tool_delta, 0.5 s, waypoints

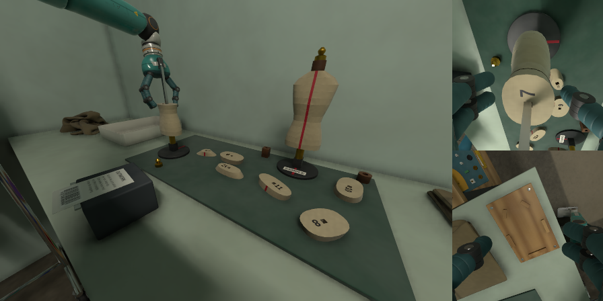R 448 -36 -246, 0 100 0, -83 0 -55, 72, tips 0 -46 146, 12 44 146, -12 44 146. L -217 61 552, 16 96 -21, 66 6 75, 67, tips 0 43 145, 12 -41 147, -12 -42 147. Base. Head 52 24. Camera 1055, 0 40 92, 100 0 0

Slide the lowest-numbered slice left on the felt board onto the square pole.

R500500500500500500501i500500500m500500500 L502494461500502500501t500500500i500499500m500499500 B500500500
